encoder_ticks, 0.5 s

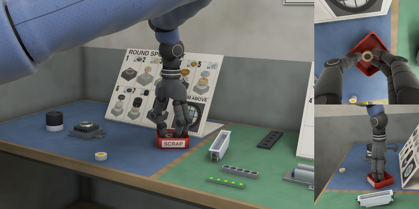R joints 127 50 -134 105 -70 18 -110, 740 -416 35, 0 0 -100, -35 -94 0, 24, tips 0 -24 176, 15 23 178, -15 23 178. Torso joints 504. Base. Camera -357 -812 402, 90 36 -23, 38 -93 1
3488,2615,527,3246,1247,2249,801,24,0,-24,176,15,23,178,-15,23,178,504,0,0,2048

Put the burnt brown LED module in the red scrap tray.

3467,2626,557,3245,1230,2235,797,10,0,-18,175,15,18,177,-15,18,177,504,0,0,2048
